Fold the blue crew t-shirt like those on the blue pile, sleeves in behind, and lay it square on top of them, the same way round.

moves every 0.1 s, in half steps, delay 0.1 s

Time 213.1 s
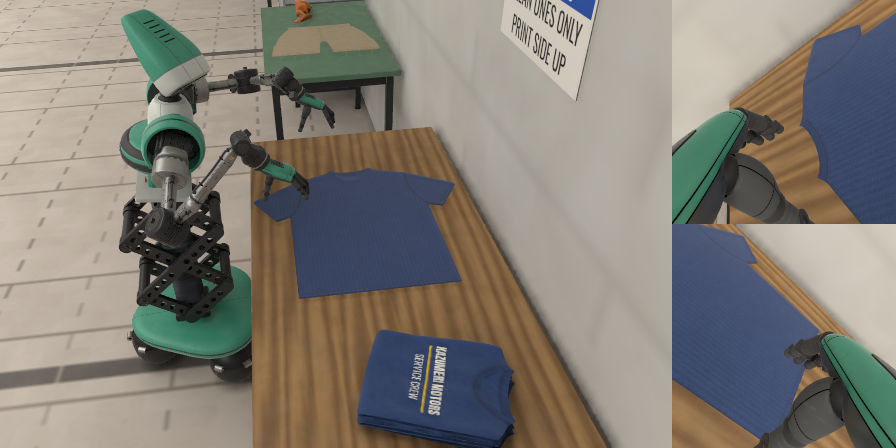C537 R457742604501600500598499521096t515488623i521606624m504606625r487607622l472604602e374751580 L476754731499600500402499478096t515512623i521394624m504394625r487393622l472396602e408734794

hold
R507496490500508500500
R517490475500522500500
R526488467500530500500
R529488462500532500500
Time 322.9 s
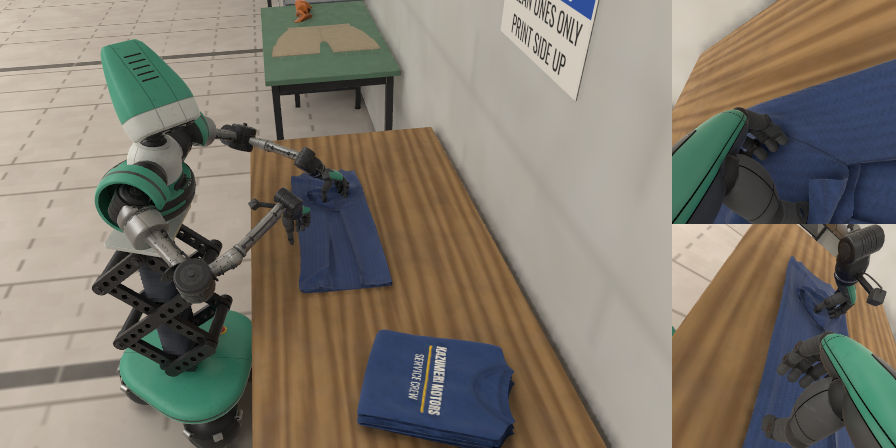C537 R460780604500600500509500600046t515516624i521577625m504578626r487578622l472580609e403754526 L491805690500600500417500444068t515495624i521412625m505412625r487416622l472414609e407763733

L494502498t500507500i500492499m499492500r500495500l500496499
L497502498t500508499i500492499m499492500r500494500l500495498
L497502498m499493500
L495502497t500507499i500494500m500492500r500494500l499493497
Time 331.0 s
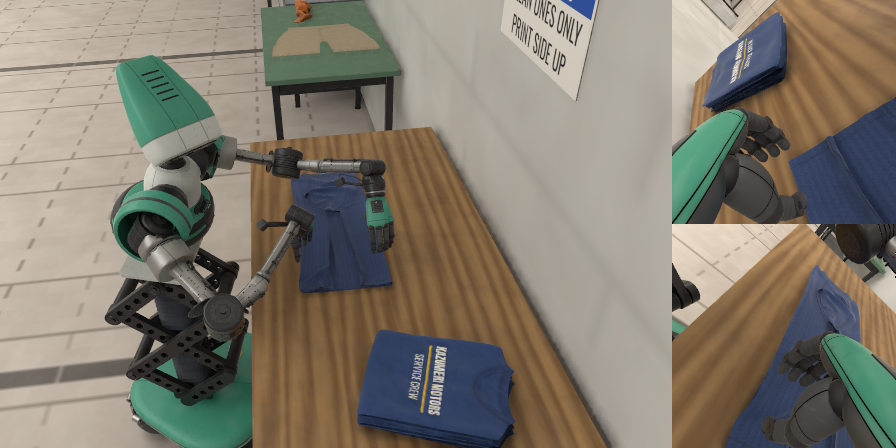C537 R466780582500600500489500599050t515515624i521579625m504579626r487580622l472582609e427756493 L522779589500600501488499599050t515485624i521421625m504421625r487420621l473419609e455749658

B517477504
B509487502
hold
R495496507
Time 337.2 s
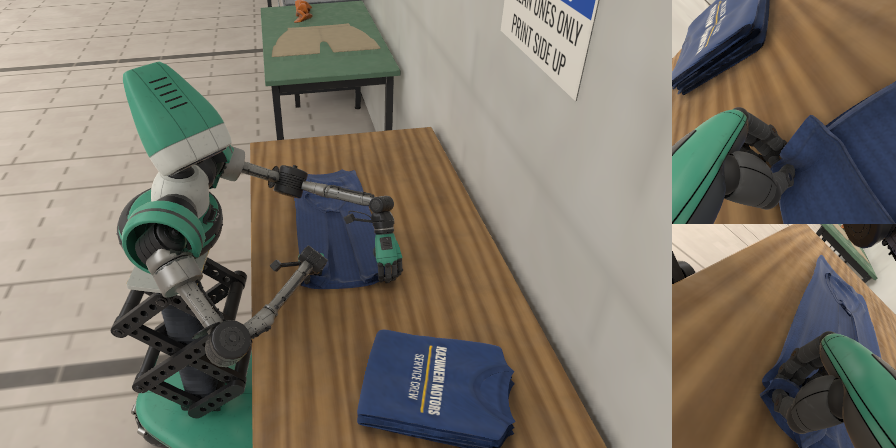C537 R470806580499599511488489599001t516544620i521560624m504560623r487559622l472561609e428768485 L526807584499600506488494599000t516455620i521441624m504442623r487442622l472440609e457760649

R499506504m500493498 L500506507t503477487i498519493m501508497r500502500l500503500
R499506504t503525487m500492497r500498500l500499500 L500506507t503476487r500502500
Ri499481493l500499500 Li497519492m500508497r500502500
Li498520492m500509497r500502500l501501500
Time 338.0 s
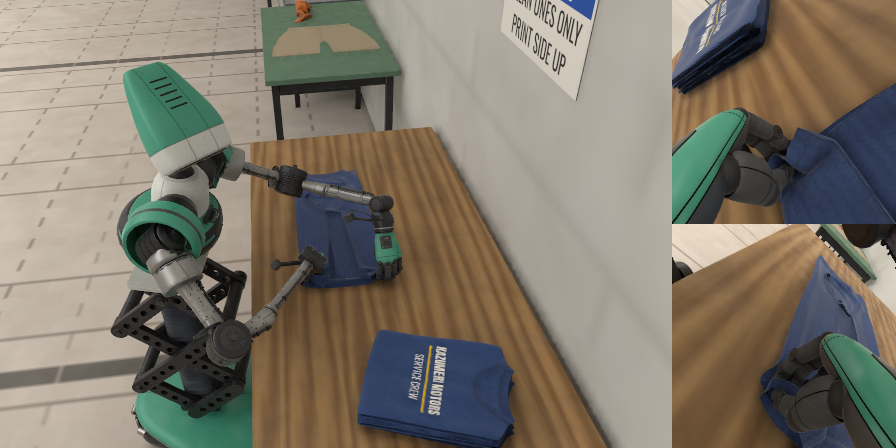C537 R470806581499599511488489599001t517544621i523560625m504559624r487556622l472558609e428769486 L526806585499600506488494599000t516453620i527445625m504443624r487447622l473444609e457760650

hold
Ri498480492
Rt503527486r500499500
Lm501510496
R500504500t503527485l500499500
R501496503t503527485i499479492r500499500 L500496507
R500482507m501491496 L502482511
R498462513496500499500t503528485 L500462517
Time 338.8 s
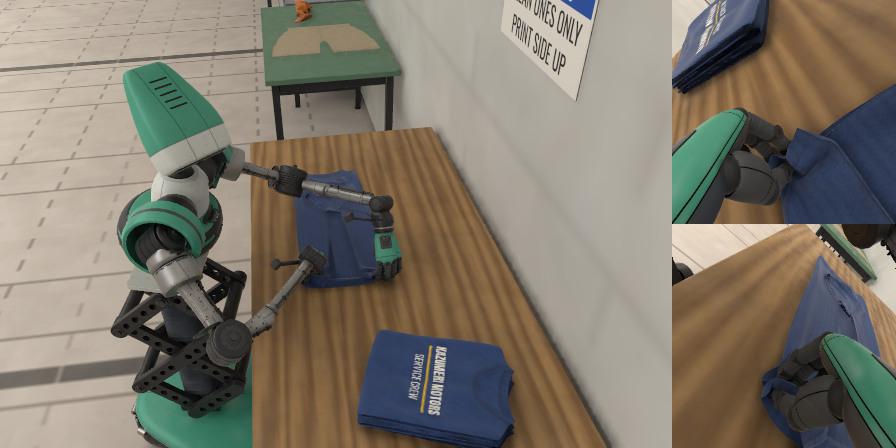C537 R470805581499599511488489599001t516544621i521560625m503559624r487555622l472556609e428769486 L526806585499600507488493599000t516452620i527445625m504443625r487448622l473446609e457760650

R496446519493500500500i498478491m501490496l501499500 L498444520498500499500l500501500
R495438528491500499500r500499500 L495434528
R495434535491500499500 L495432535498500499500
R494432540491500499500t501530484i491481492m501488495r500498499l500499500 L494432540497500501500
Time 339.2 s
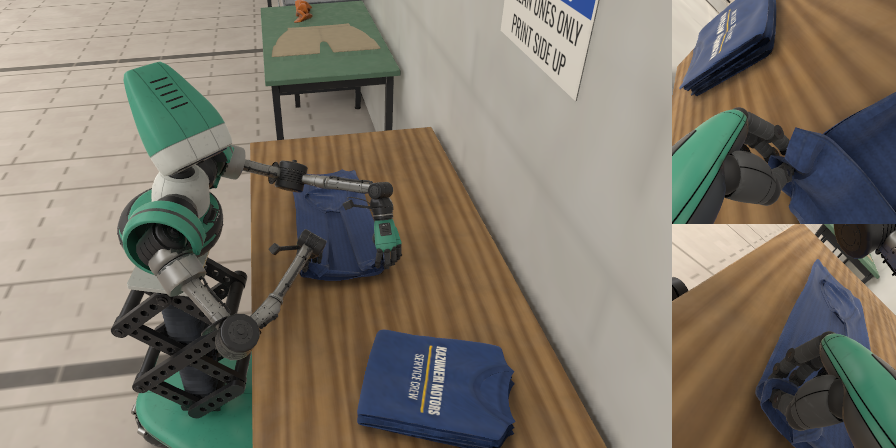C537 R470795585499600507488493599001t519543622i529558625m504560626r487554622l473555609e434766489 L526796590500600506488494599000t516452620i527445625m504443625r487448622l472447609e457758655

R494430544491500499500t501530483 L495432543497500501500
R493432549493500500500t502530483i493480491 L494432547497500501500
R493436549493500500500i499477490m501489495l500499500 L494434551
R492438550491500499500t504530483 L494436551497500501500
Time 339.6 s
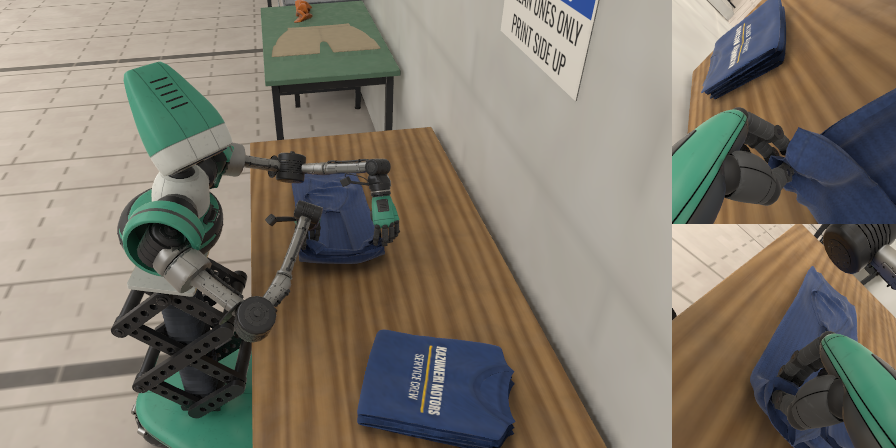C537 R469780594500600501488499599000t516544622i521560626m504558625r487552621l473554609e444760499 L525781599500600504488496599000t516452620i527445625m504443625r487448622l473447609e456754662

R494440551491500499500 L495438550
R493444549492500497500 L494444547497502501500
R494448544494500498500 L494450544
R495458538494502498500 L494458540497500501500e496478524
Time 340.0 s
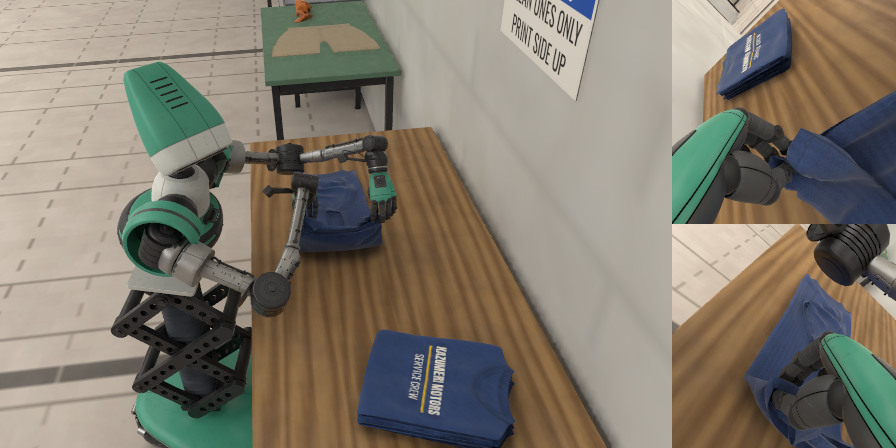C537 R467767605500600494488506599000t514543622i518560626m504558625r487552621l473554609e453752512 L524768609500600502488498599000t516452620i527445625m504443625r487448622l473447609e456750668

R496466534491502499500 L494466533
R495480521 L496480519
R497492508 L498492506
hold
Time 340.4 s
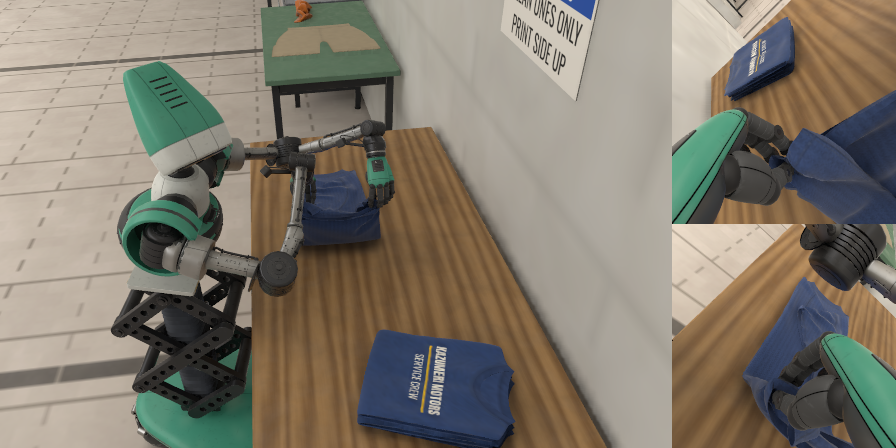C537 R466760612501599489489511599000t514543622i518560626m504558625r487552621l473554609e457746521 L523760616500600500488500599000t516452620i527445625m504443625r487448622l473447609e455746672

L501500498
hold
hold
hold
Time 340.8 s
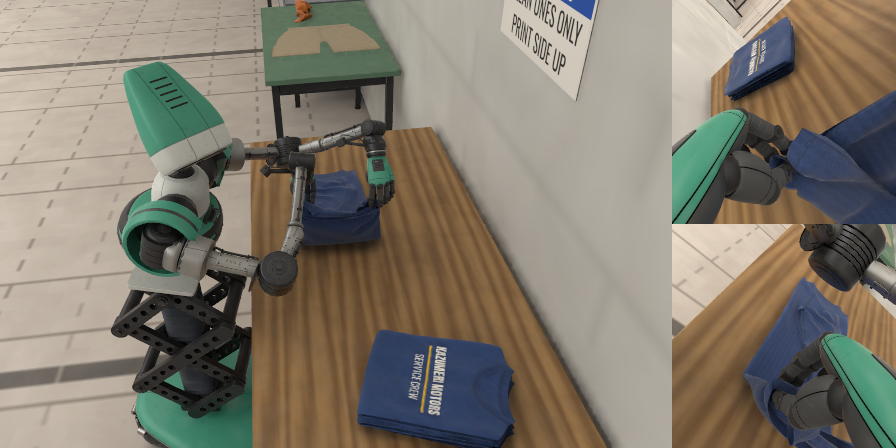C537 R466760612501599489489511599000t514543622i518560626m504558625r487552621l473554609e457746521 L523760616500600500488500599000t516452620i527445625m504443625r487448622l473447609e455746672

hold
B500501500
B499506500
B498513500
B496520500
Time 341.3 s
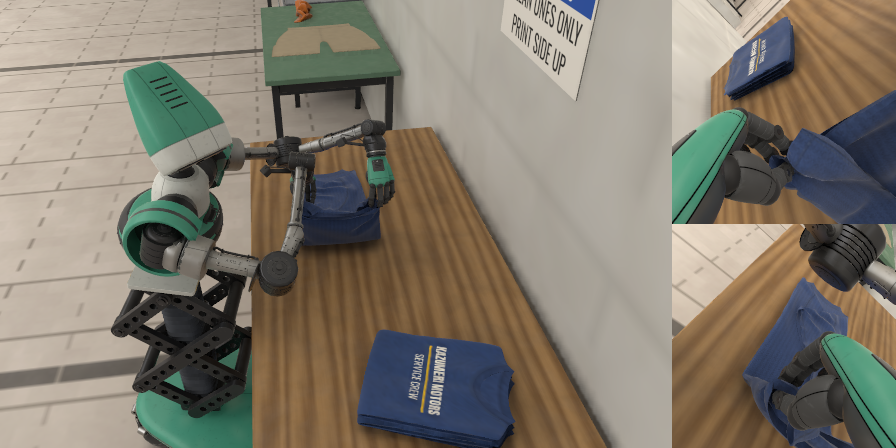C537 R466760613501599490489510599000t514543622i518560626m504558625r487552621l473554609e457746522 L523760617500600501488499599000t516452620i527445625m504443625r487448622l473447609e455746673

B495527500
B494533500
B493538499
B492543499
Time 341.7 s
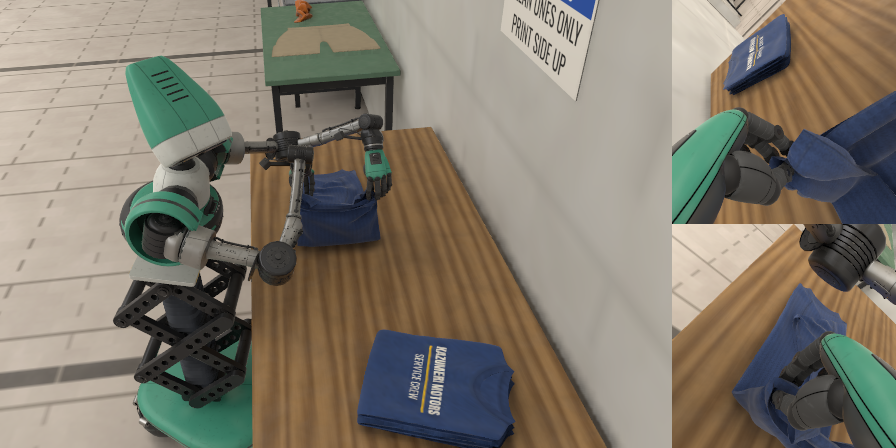C537 R465760624501599490489510599000t514543622i518560626m504558625r487552621l473554609e455746533 L521760628500600501488499599000t516452620i527445625m504443625r487448622l473447609e453746684

B492547500
B491551500
B491554500
B490555499
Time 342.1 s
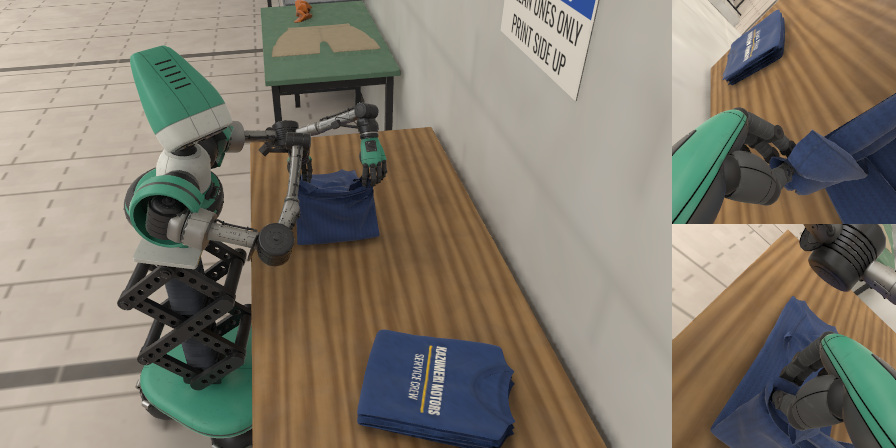C537 R462760644501599490489510599000t514543622i518560626m504558625r487552621l473554609e453746553 L519760648500600501488499599000t516452620i527445625m504443625r487448622l473447609e451746705

B490556499
B490556500
B491554500
B491552500
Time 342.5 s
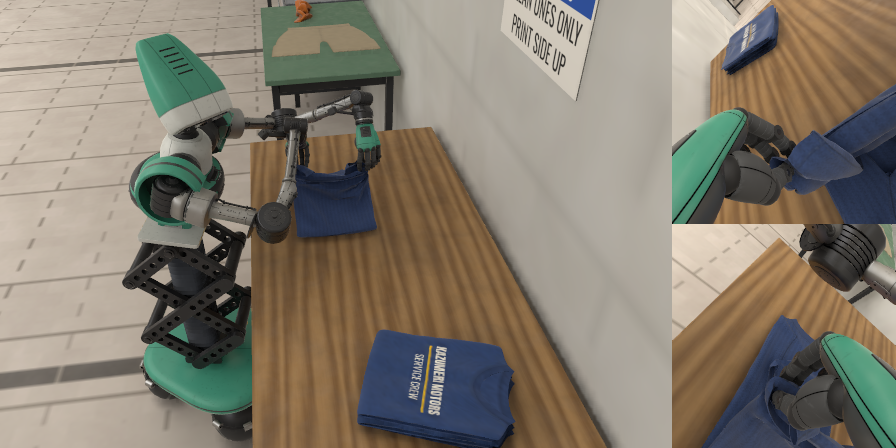C537 R459760669501599489489511599000t514543622i518560626m504558625r487552621l473554609e450746577 L516760673500600500488500599000t516452620i527445625m504443625r487448622l473447609e448746729

B491550500
B491546499
B493542499
B494537500
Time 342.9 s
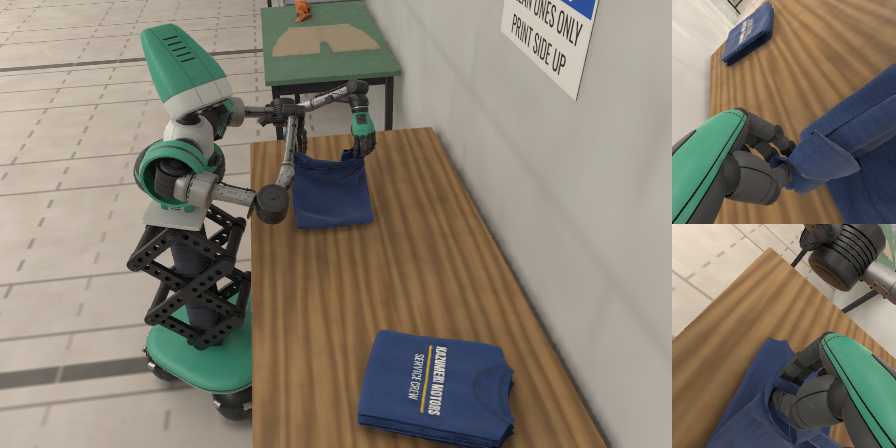C537 R457760691501599489489511599000t514543622i518560626m504558625r487552621l473554609e447746599 L513760695500600500488500599000t516452620i527445625m504443625r487448622l473447609e445746750

B494531500
B495524500
B497518500
B498511500
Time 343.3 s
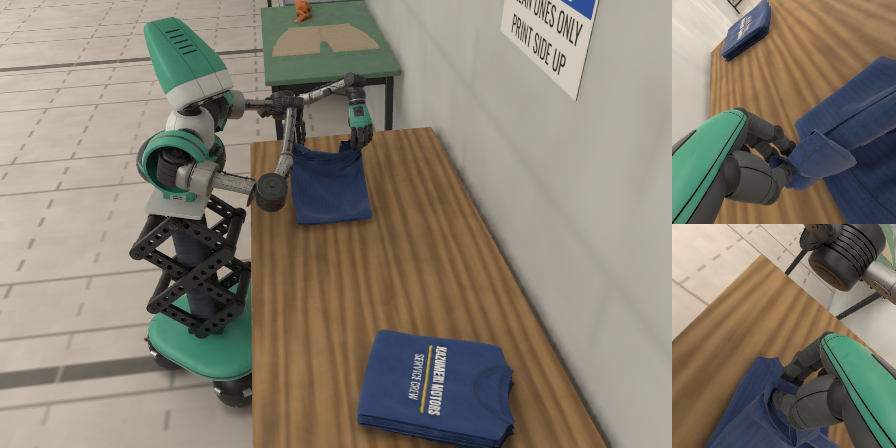C537 R455760705501599489489511599000t514543622i518560626m504558625r487552621l473554609e445746613 L511760709500600500488500599000t516452620i527445625m504443625r487448622l473447609e444746764

hold
hold
hold
hold
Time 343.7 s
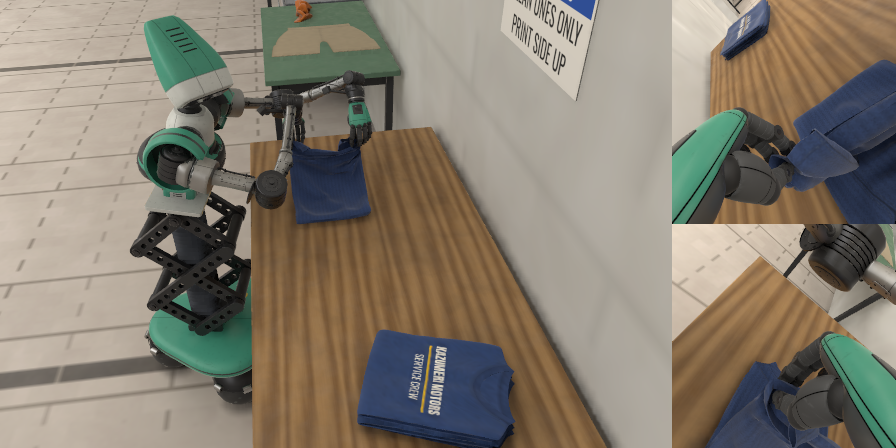C537 R455760707501599489489511599000t514543622i518560626m504558625r487552621l473554609e445746616 L511760711500600500488500599000t516452620i527445625m504443625r487448622l473447609e443746767

hold
R497514518491498499500 L496514519487500498500
R496530531482498497500 L495528535475500497500
R495542543482498497500 L493542549475498497500
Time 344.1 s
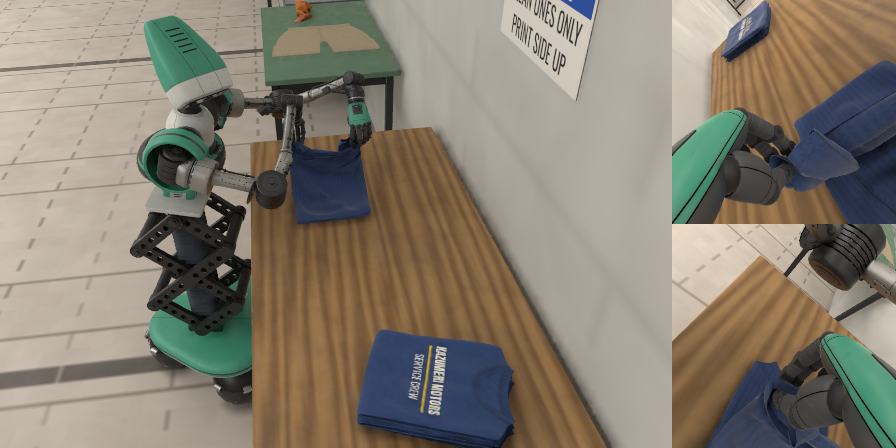C537 R454761708501599487489513599000t514543622i518560626m504558625r487552621l473554609e445745617 L511761712501600497488503599000t516452620i527445625m504443625r487448622l473447609e442748769

R494550547485500497500 L495552550480498498500
R493560546488500496500e500498546 L494560547482500497500
R493564541488500496500e503484538 L495566543484500499500
R494568537488500496500e503470534 L495570538484500499500
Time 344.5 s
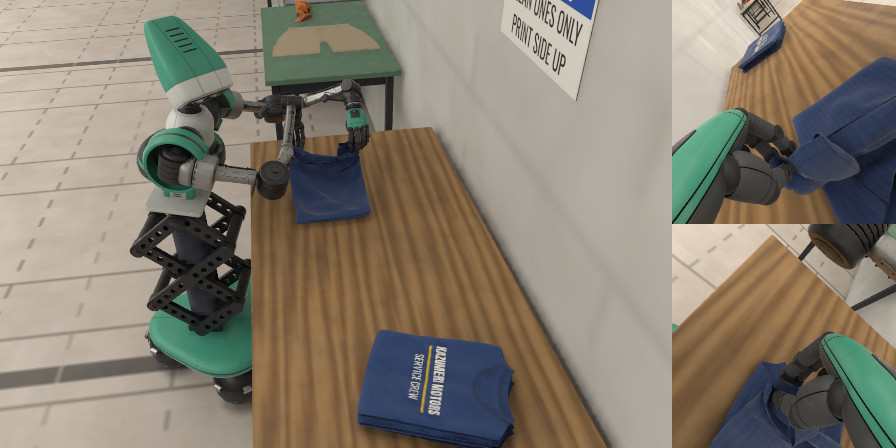C537 R453772717503597475488525596000t514543622i517559626m504557625r487552621l473554609e446744628 L510772722503598480488520597000t516452620i527445625m504443625r487448622l473447609e433756776

R495568535488500499500e502468536 L495570535484500499500
R497564529488500499500e499476536 L497564529484500499500
R498560520490500498500e496494534 L497562522484500499500
R498550513488500496500 L499550516482500497500
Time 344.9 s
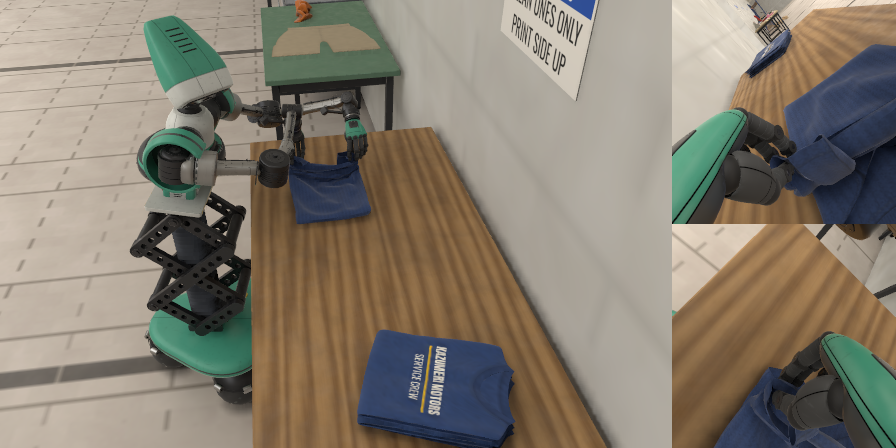C537 R452787724504594465488535593000t515543622i517559626m504557625r487552621l473554609e446738637 L509787729504595468488532594000t516452620i527445625m504443625r487448622l473447609e427763778

R498538510490500498500 L498538510485500497500
R498520506494500498500 L498520506491500499500
L499508502
hold
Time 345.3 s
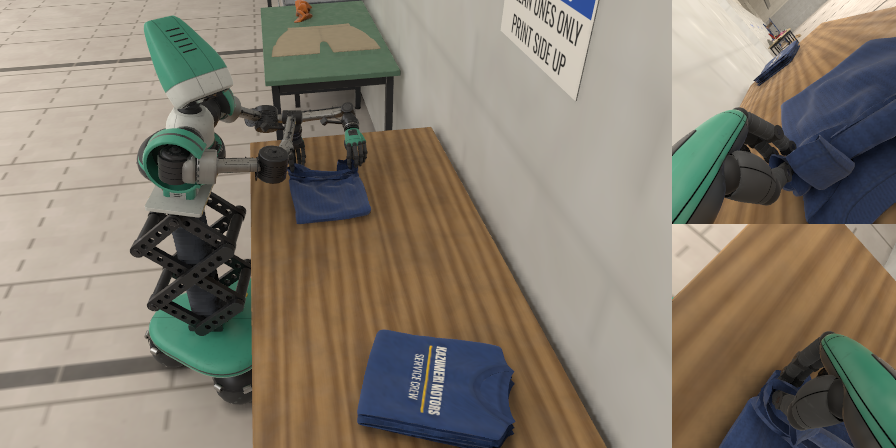C537 R452795727505591458489542590000t515543622i517559626m504557625r487552621l473554609e444739643 L508795731505591458489542590000t516452620i527445625m504443625r487448622l473447609e424767777

hold
hold
hold
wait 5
R499504504504500501500t505528485i502479491m500491496l500501500 L499502504504502501500t503479489i493515494m501509496l500499500
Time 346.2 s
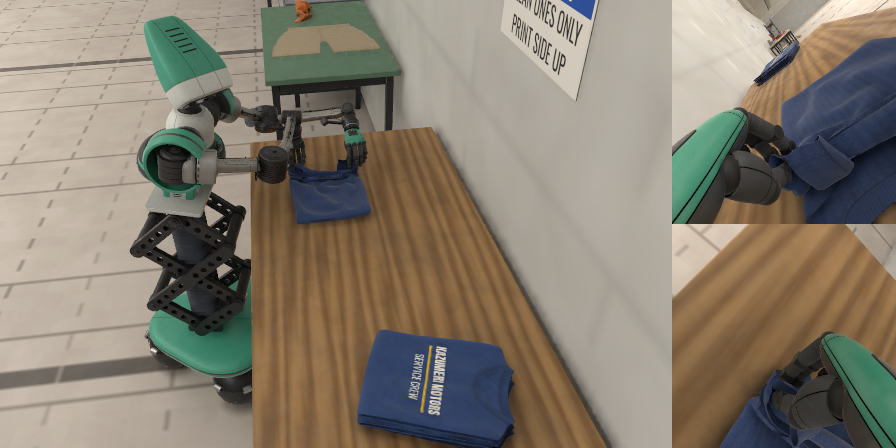C537 R452795726505591459489542590000t515543622i517559626m504557625r487552621l473554609e444739643 L508795731505591459489542590000t516452620i527445625m504443625r487448622l473447609e424767777

R499508509509500501500t503514494i502486495m500495498r500503500l500504500 L499506509509502501500t502492497i493508497m500504498r500497500l500496500
R498508510512500504500t501494501i503498499m500503500r500509500l499509500 L499506509512500501500t500511503i495497500m500496500r500492500l500492500
R498506510513500502500t501492502i503499500m500502501r500507500l500506500 L498506510513500502500t501513504i497498500m500498500l500494500
R498506510513500502500t500485502i503506500m500508500r500510500l500507500 L499504512513500502500t502520504i498492500m501494500r501490500l500493500
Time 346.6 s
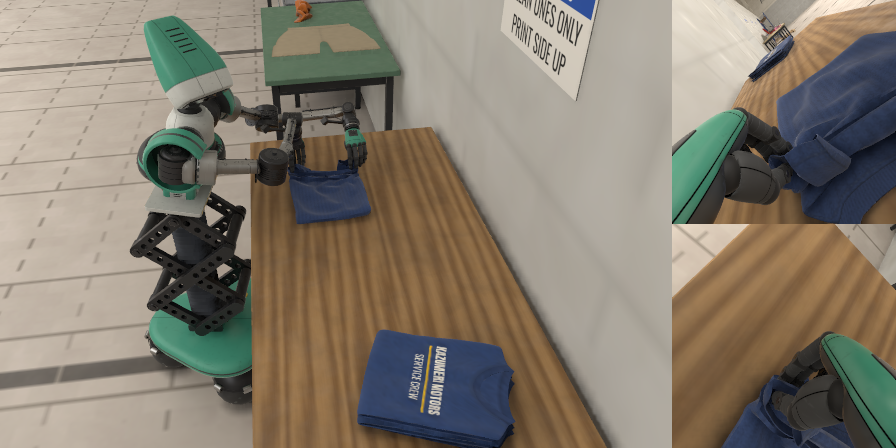C537 R452796728504593464488536592002t515542623i519559625m504558625r487556621l472558609e444741641 L508797732504593463489537592000t513453621i523443625m503441625r487445622l473443609e425766778

R499506512513502502500t500490501i502504500m500503500r500503500l500503500 L498504510513500502500t501512502i499496500m500498500r500496500
R499506512512500501500t500491500i501507500m500506500r500506500l500507500 L498504510513500502500t500509500i499492500m500494500r500493500l500492500
R498504510512500501500t500499500i500502500m500501500r500502500l500503500 L498504510512500501500t500501500i500498500m500498500r500498500l500496500
R498504510513500502500t500495500i500506500m500506500r500507500l500507500 L498504510512500501500t500505500i500494500m500493500r500493500l500492500
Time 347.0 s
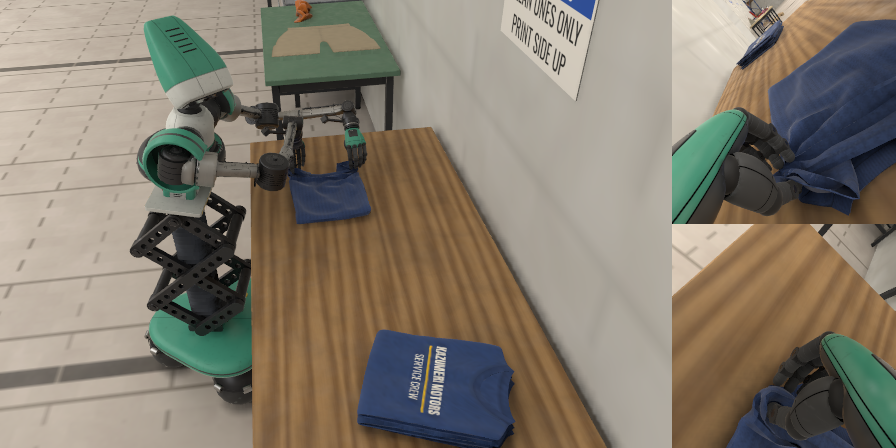C537 R452798731503596473488528595020t515528624i521564625m504564625r487564621l472565609e444744639 L508798735503596473488527596019t515471624i521437625m504437625r487436622l472435609e425764779

R498504510513500502500t500499500i500502500m500502500r500503500l500503500 L498504510513500502500t500502500i500498500m500497500r500497500l500497500
R498504510513500502500t500493500i500507500m500507500r500507500l500508500 L500502510513500502500t500507500i500493500m500493500r500493500l500492500
R498504510513500502500t500498500i500502500m500502500r500501500l500502500 L499502509512500501500t500502500i500498500m500498500r500498500l500498500
R498504510513500502500t500494500i500507500m500507500r500506500l500506500 L498502510512500501500t500506500i500493500m500494500r500494500l500494500
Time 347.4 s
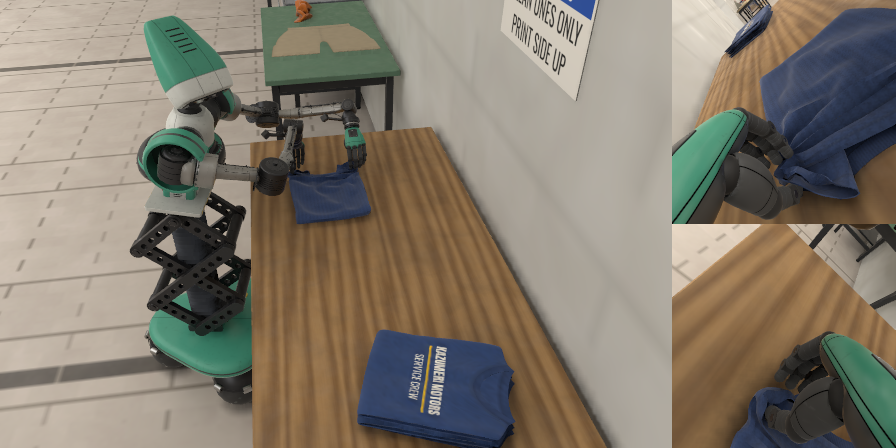C537 R451799734502598482488518598029t515525624i521569625m504569625r487570621l472571610e444747637 L508799738502598482488518598029t515475624i521431625m504431625r487430622l472428609e426763780

R498504510513500502500t500498500i500502500m500502500r500502500l500501500 L498502510513500502500t500502500i500498500m500498500r500498500l500499500
R499502512513500502500t500493500i500507500m500507500r500507500l500507500 L499502512513500502500t500507500i500493500m500493500r500493500l500493500
R499502512512500501500t500493500i500507500m500507500r500507500l501507500 L499502512512500501500t500507500i500493500m500493500r500493500l500493500
R497502515507500500500 L497502515507500500500i500494500
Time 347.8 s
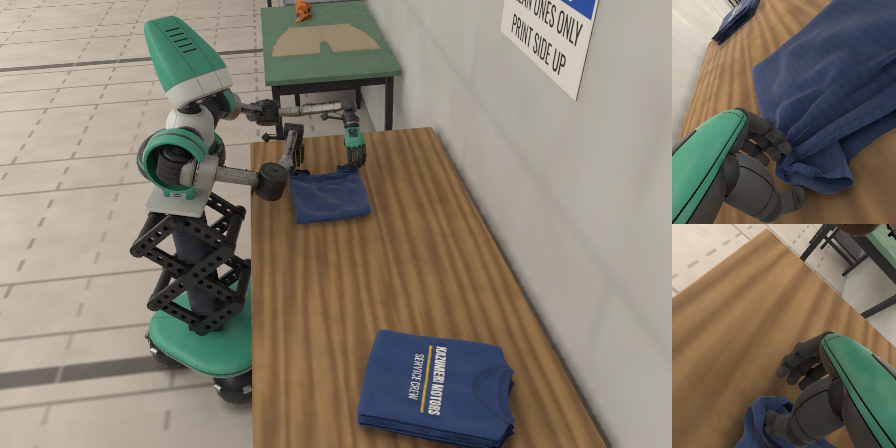C537 R451800737501600492488508599040t515520624i521574625m504574625r487575621l472576610e443751635 L507800741501600491488509599040t515480624i521426625m504426625r487425622l472423609e426762780

R495502521 L496500519
R495500525 L496500524
R496500527t500499500 L497500525
R497498525 L497500525
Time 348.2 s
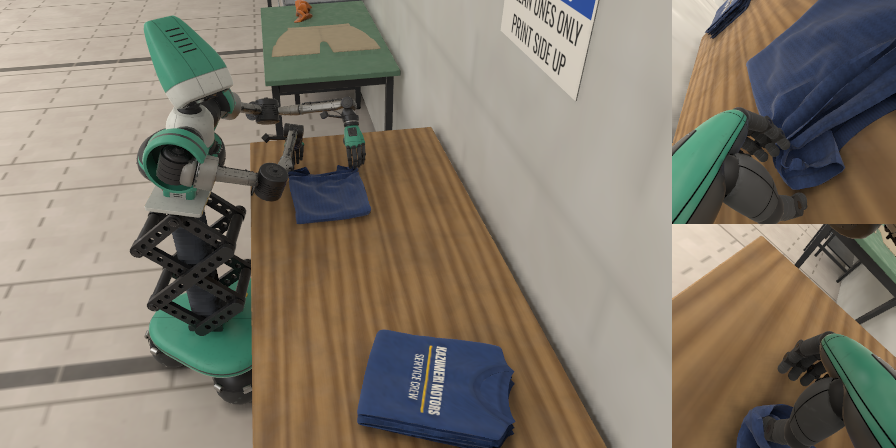C537 R450800741500600495488505599052t515514624i521580625m504580625r487581621l473582610e442752638 L507800745501600494488506599051t515486624i521420625m504420625r487419622l472417609e425761782

R496496524 L497498525
R496494524e498488523 L496494524
R497492525 L495492525
R497488522 L496488524
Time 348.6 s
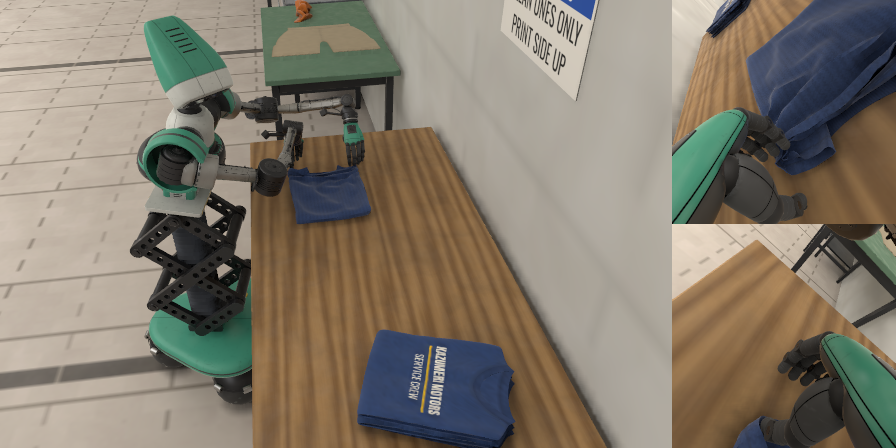C537 R450800746500600495488505599052t515513624i521580625m504580625r487581621l473582610e441751643 L506800750501600494488506599051t515486624i521420625m504420625r487419622l472417609e424760783

R497480522 L498480520
R499470516e503474517 L499468516
R496462512e508460510 L498460513
R499452509e507462507 L499450509
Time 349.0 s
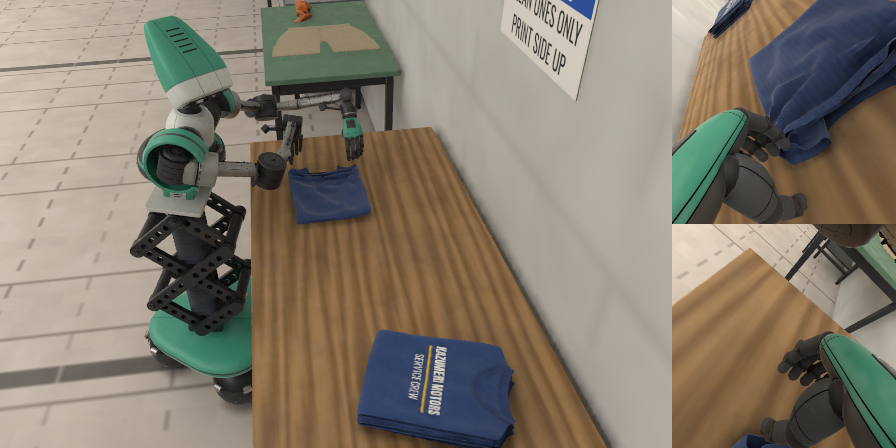C537 R449796751500600495488505599052t515513624i521580625m504580625r487581621l473582610e441747648 L505796755501600494488506599051t515486624i521420625m504420625r487419622l472417609e424758785

R498446506e508460506 L498446506
R499448502e509454501 L499448504
R500456500e507462500 L499454502502500501500
R500472500 L498472499
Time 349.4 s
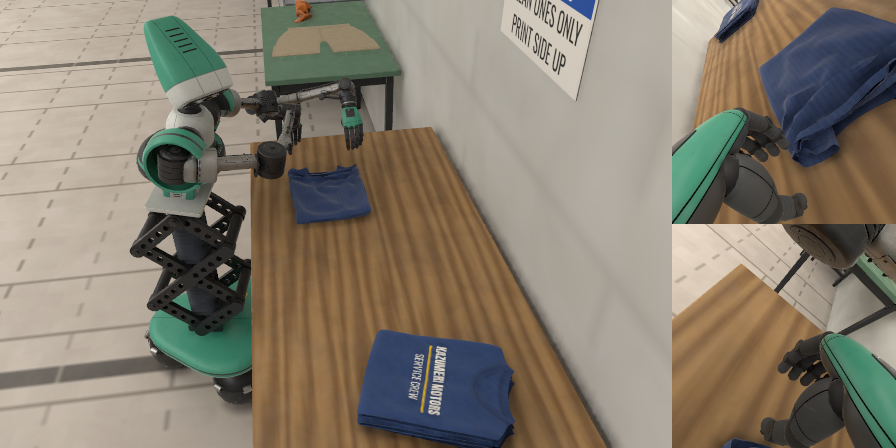C537 R449785752501600495488505599052t515513624i521580625m504580625r487581621l473582610e443738649 L505785757501600494488506599051t515486624i521420625m504420625r487419622l472417609e425754786

L498492499
hold
hold
B500501499
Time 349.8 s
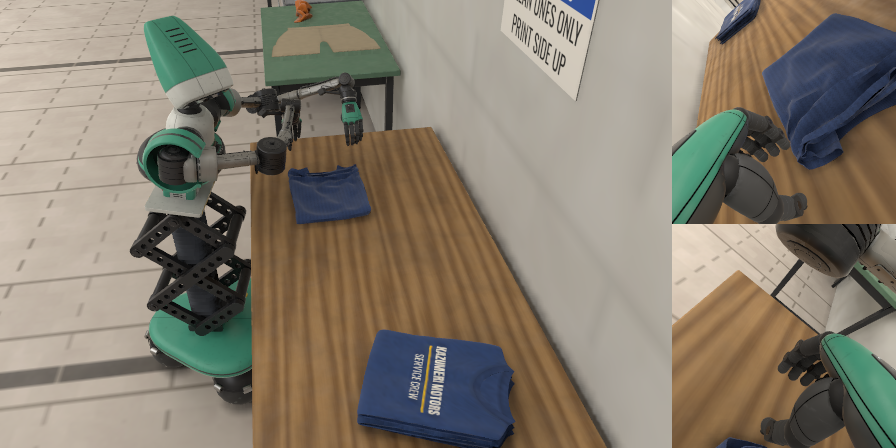C537 R449781753500600495488505599052t515513624i521580625m504580625r487581621l473582610e443735649 L505781757500600495488505599051t515486624i521420625m504420625r487419622l472417609e426753786

B498503493
B494508482
B490514469
B487520457
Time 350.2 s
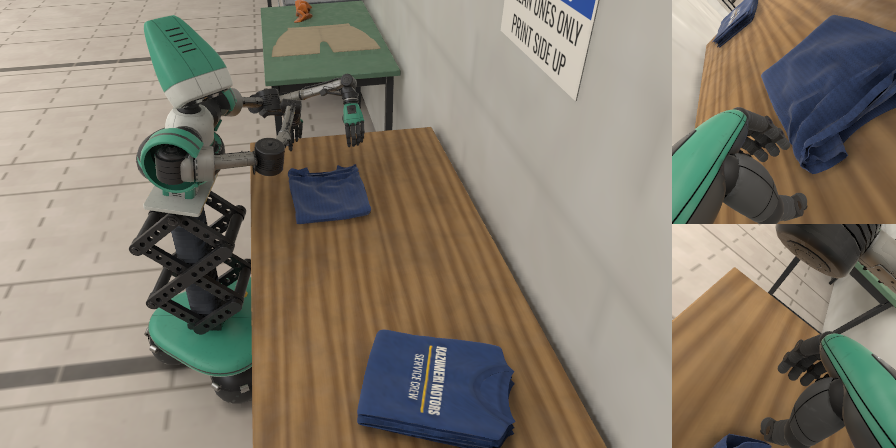C537 R451781751500600495492505600052t515513624i521580625m504580625r487581621l473582610e441735648 L507781753500600495492505600051t515486624i521420625m504420625r487419622l472417609e427753786

B485525447
B482529438
B480532430
B479535425
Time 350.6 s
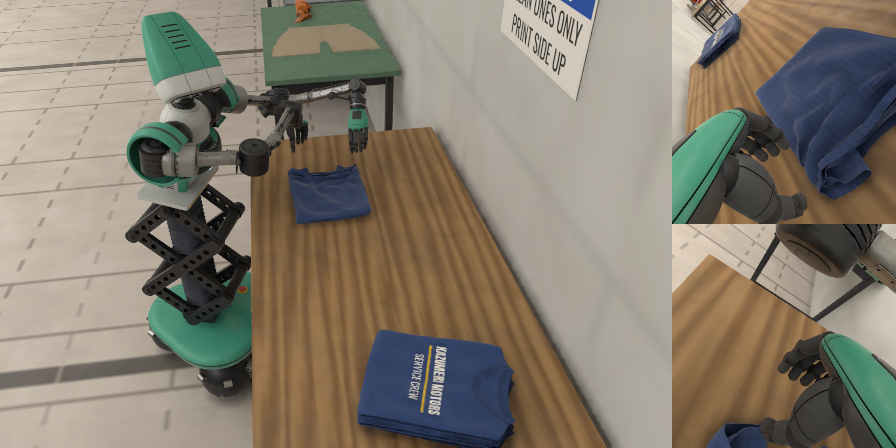C537 R455781748499600495508505600052t515513624i521580625m504580625r487581621l473582610e430735648 L511781741499600495509505599051t515486624i521420625m504420625r487419622l472417609e437753786

B479536424
B479535425
B480534427
B481531432
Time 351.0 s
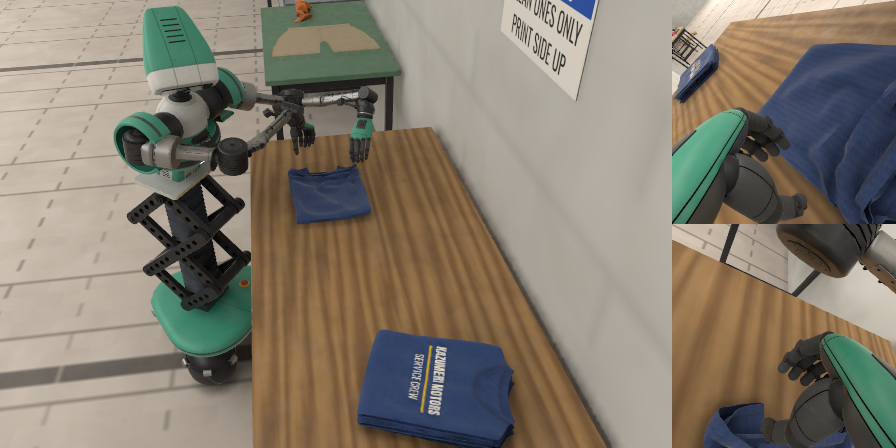C537 R460781742498600495531505595052t515513624i521580625m504580625r487581621l473582610e413735649 L513781722498600495531505595051t515486624i521420625m504420625r487419622l472417609e451753783

B483528440
B485523449
B488518460
B492512472
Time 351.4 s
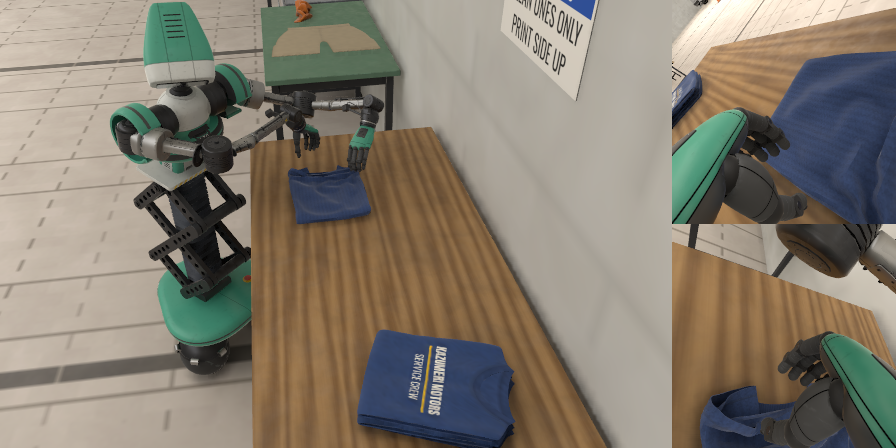C537 R463781736498600496546505588052t515513624i521580625m504580625r487581621l473582610e400735654 L512781708497600496547505588051t515486624i521420625m504420625r487419622l472417609e462753778

B496507485
hold
hold
hold
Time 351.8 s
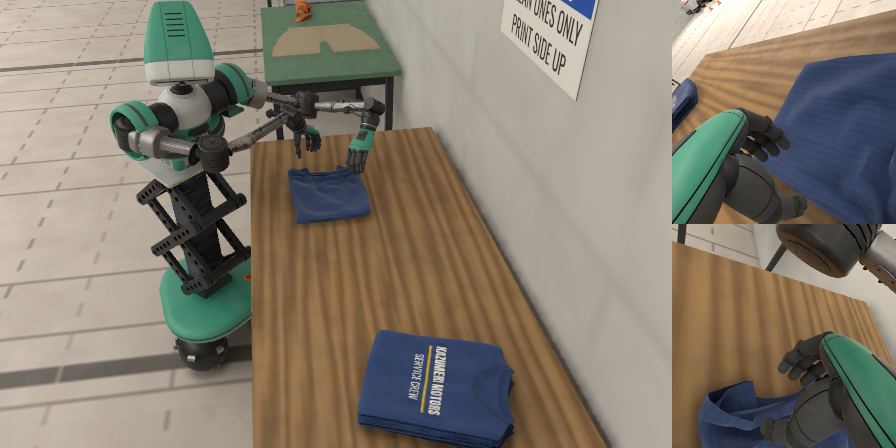C537 R464781735497600496550505587052t515513624i521580625m504580625r487581621l473582610e397735655 L512781704497600496550505586051t515486624i521420625m504420625r487419622l472417609e466753776

hold
hold
hold
hold
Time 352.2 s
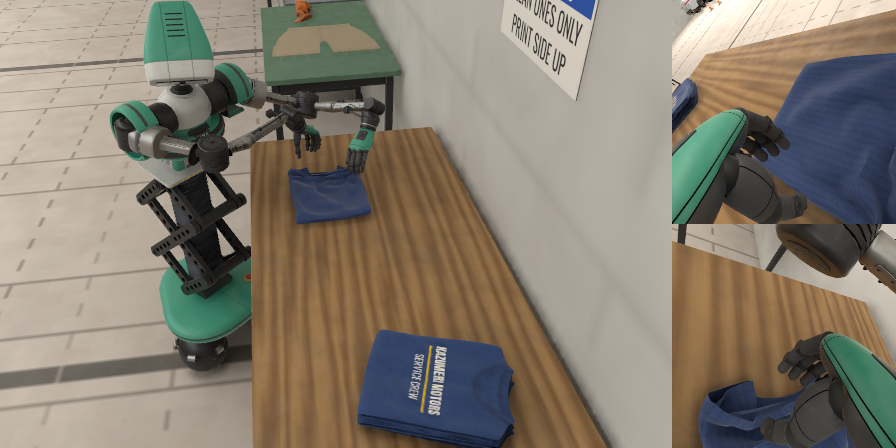C537 R464781735497600496550505587052t515513624i521580625m504580625r487581621l473582610e397735655 L511781705497600496550505586051t515486624i521420625m504420625r487419622l472417609e465753776

R500500483501514503500t500497500i500503500m500503500r500503500l500504500 L501500491503498499500t500503500i500498500m500498500r500498500l500498500
R500502468501528503500t500494500i500506500m500506500r500507500 L501502484504494498500t500507500i500494500m500494500r500494500l501496500
R500504461501534503500 L500502478504494498500i500494500
R500504461499534504500l500503500 L500502478504494498500
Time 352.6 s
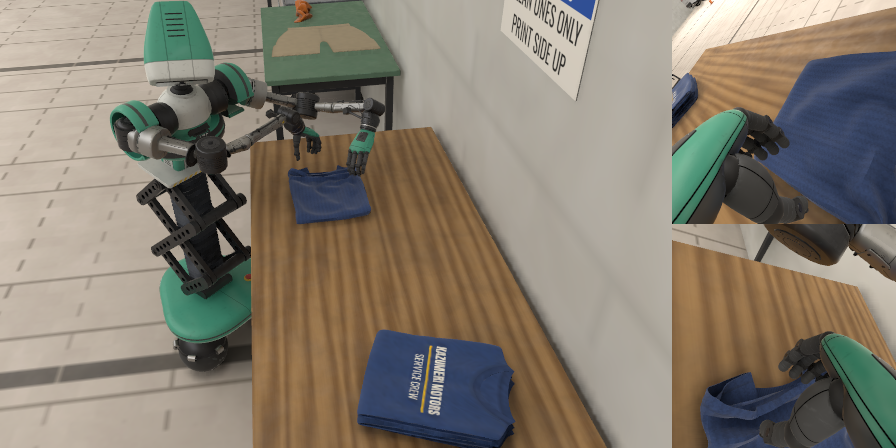C537 R464782731495600497561505579060t515510624i521585625m504585625r487585621l473586610e396735652 L512782702498600498548503588059t515490624i521416625m504416625r487415622l473414609e466753775

R500502461499534504500 L502502480506494499500l500498500
R500502461499534504500 L501502481504494498500
R500502461499534504500 L501502481504492498500
R499502463499532504500e488486475 L502502480504494498500l500499500
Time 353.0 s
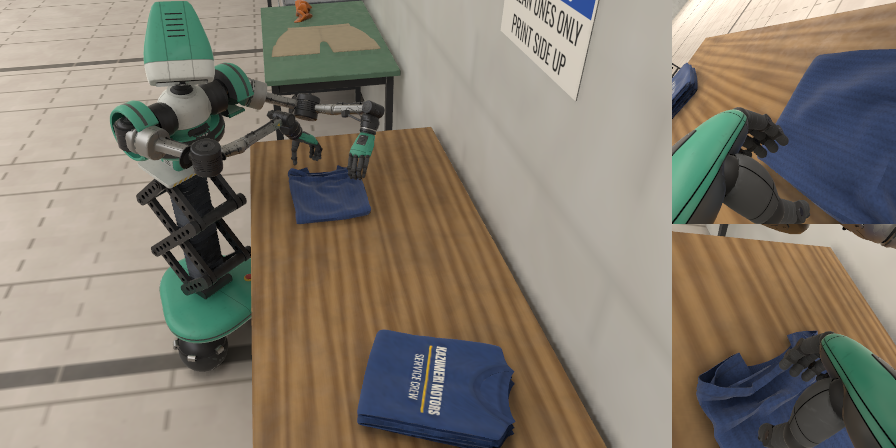C537 R464782722491600499579508561064t515508624i521586625m504586625r487587621l473589609e393733646 L512782698499600501544499590064t515493624i521414625m504414625r487413622l473411609e466753771

R500504461499532504500e489486478 L502502480504494498500
R500504461499534504500 L502502480504494498500
R499502463499534504500 L501502481506494499500
R500502461499534504500 L501504481506494499500
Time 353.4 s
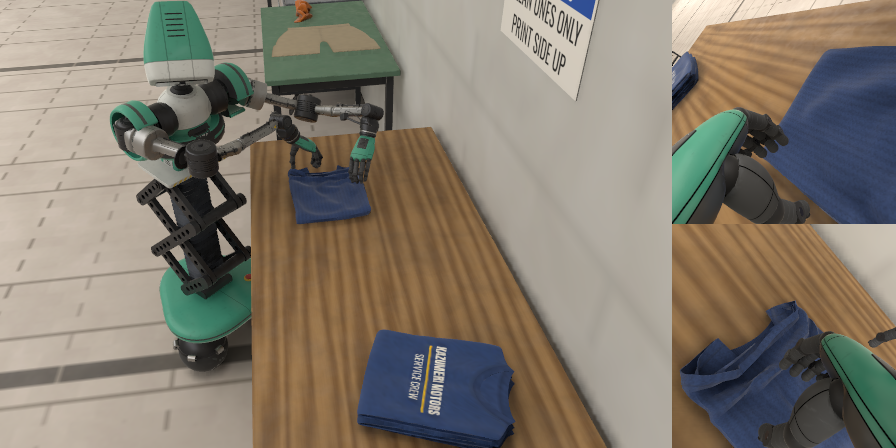C537 R464783714488599501591510540064t515508624i521586625m504586625r487587621l473589609e391731641 L513783694500600504539496592064t515493624i521414625m504414625r487413622l473411609e467753768

R500502461501532503500 L502502480504492498500
R500504461501532503500 L502502480504494498500
R499502463499532504500 L502502480504494498500
R500502461499534504500 L501502481504494498500
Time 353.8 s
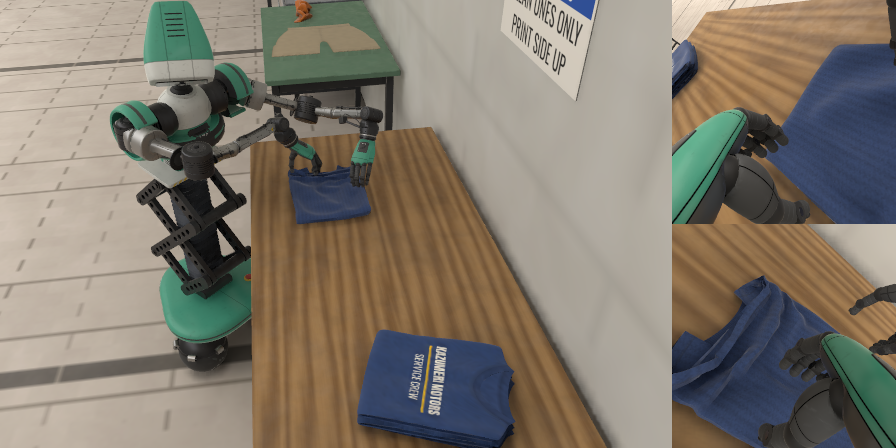C537 R464784706486599505598513516064t515508624i521586625m504586625r487587621l473589609e389731637 L513784690501600508535492593064t515493624i521414625m504414625r487413622l473411609e467752764

R500502461499534504500e492490487 L501502481504494498500
R499502463499532504500e494490491 L502502480504494498500
R500502461499532504500e494494491 L502502480504494498500
R500504461499534504500e494496491 L502502480504494498500
